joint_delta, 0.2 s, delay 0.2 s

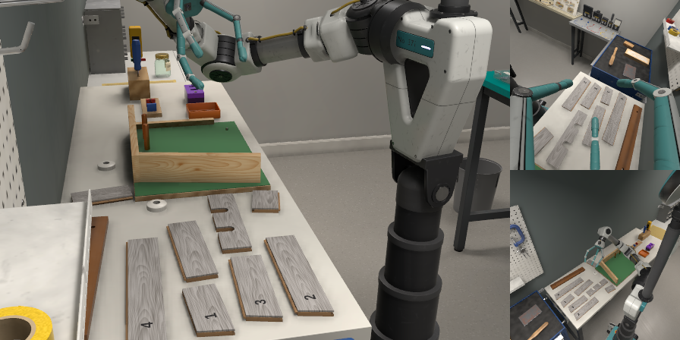R joints 63 44 -29 100 -65 95 -114, 446 -70 352, -8 79 -61, 98 -5 -20, 96, tips 0 -55 199, 47 27 200, -47 27 200. Torso joints 417. Base. Camera 783 961 614, -35 -85 -40, -93 37 1

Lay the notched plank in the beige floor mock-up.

R527498435519464500735501t500500500i500500500m500500500 T499 B500500500
